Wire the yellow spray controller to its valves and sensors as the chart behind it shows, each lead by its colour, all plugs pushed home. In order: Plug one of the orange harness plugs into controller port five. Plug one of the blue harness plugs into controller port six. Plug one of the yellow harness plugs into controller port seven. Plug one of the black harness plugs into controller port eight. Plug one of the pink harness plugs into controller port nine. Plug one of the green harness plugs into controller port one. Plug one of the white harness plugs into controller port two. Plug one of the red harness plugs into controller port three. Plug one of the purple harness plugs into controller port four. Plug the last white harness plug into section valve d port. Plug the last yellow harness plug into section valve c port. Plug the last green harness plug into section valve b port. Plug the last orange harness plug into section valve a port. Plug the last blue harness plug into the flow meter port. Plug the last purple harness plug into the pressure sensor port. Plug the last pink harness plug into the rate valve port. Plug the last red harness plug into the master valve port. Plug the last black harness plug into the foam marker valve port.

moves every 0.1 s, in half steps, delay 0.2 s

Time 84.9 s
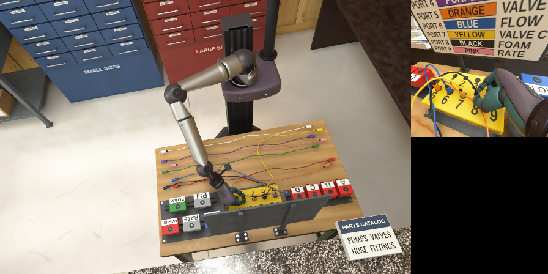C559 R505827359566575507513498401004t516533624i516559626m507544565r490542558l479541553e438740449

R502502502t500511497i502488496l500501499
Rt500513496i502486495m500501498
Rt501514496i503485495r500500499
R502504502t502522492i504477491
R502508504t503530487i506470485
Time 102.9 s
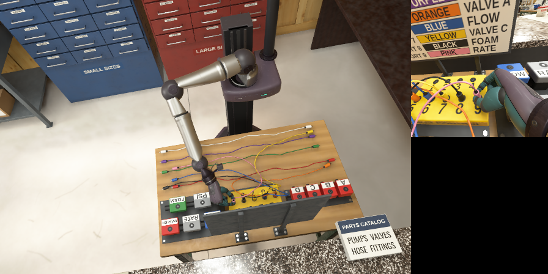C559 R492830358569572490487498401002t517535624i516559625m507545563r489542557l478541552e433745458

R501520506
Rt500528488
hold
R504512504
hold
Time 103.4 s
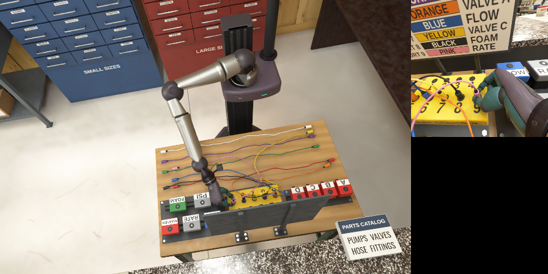C559 R492831358569572489487498401002t517535624i516559625m507545563r490543556l478542551e433746459

hold
R504506504t500516494i503483493
R504502504t500502500i500498500
R504498504t500498500i500502500
R504496504t500496500i499503500
R504494502t499493500i499506499m500500502r500499502l500499501
Rt498493500i499506499m500499505r500498503l501498503
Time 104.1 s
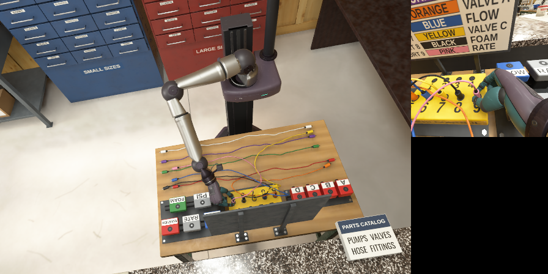C559 R492831358569572490487498401006t517533624i516562626m507545563r490543556l478542551e433746459

Rt498496501m500499504r500498507l501498506
Ri500501500m499499507r500500504l501499504
Rt499500500m499500504r500500503
Rm499501504r500500502l500500502
R494494503t500504499m500500504r500499504l501499503
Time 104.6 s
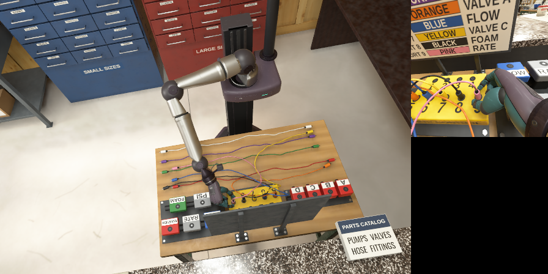C559 R492831358569572490487498401014t515527625i515568625m506543570r490542562l478540556e433745458

R481486504t501510498i501493499m500500502r500499502l501499502
R463472506t500504499i500497499m500500502r500499502l501500502
R447456509t501512497i502487497m500500499r500500499l500501499
R436446514500500502500t499494501i499502501m500500501r500500501l500500501
R434442516501500506500
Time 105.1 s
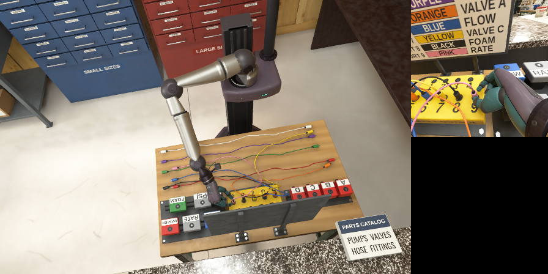C559 R488828359568572490487498401004t516534623i516562624m506544573r490540565l479539559e432742460

R425444527502498516500t499491502
R408444541505494533500
R390448559505490551500
R378458572506488565500i500501500
R378470580507488573500
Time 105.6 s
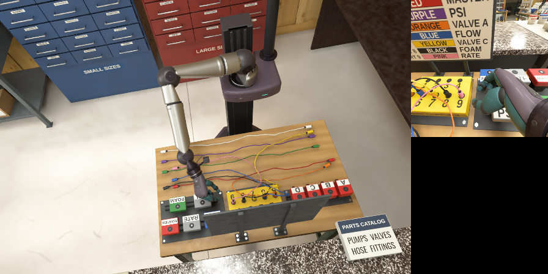C559 R470817365557582493490498401011t515528624i515565625m506544574r490540566l479539560e433724466

R379484583506488579500
R383494583504486583500
R387504583504486585500
R389514586502484585500
R391522588500484584500
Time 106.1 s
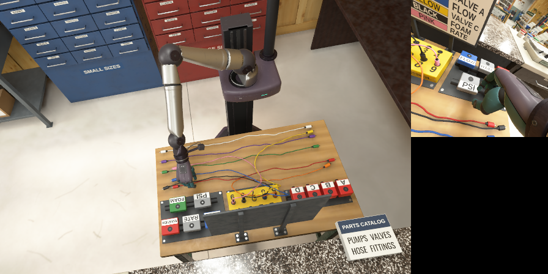C559 R444815381508600499499499400012t515527624i515565625m506544574r490540566l479539560e442700470

R391534590498486582500
R389544590496486578500e502506484
R393558586495488568500
R402572581497490556500
R421578567496492540500
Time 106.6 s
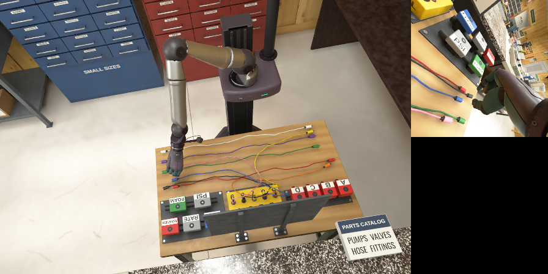C559 R420822398456589495509500400012t515527624i515565625m506544574r490540566l479539560e445696468

R445576547498496524500
R469558527
R487536513
hold
hold
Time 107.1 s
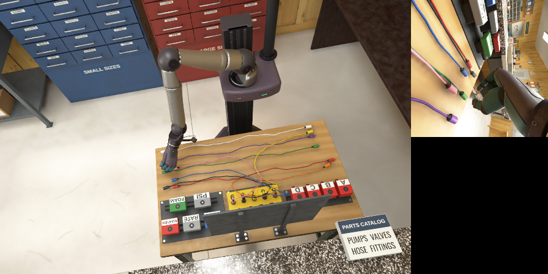C559 R408835407441580493513500401012t515527624i515565625m506544574r490540566l479539560e437709469

hold
hold
R498516502499496514500
R492534501495492526500
R494550503494488536500
R496550504492488537500e483578472
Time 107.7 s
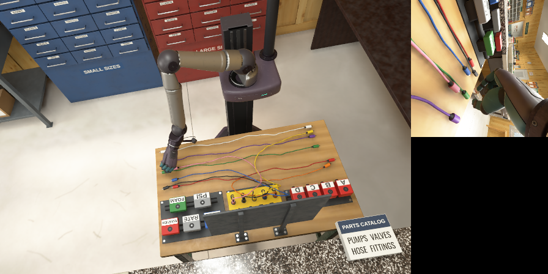C559 R407837407437577491514500401012t515527624i515565625m506544574r490540566l479539560e437712467

R500544504495490530500
R502536502
R502526502
R502518502
R500510502
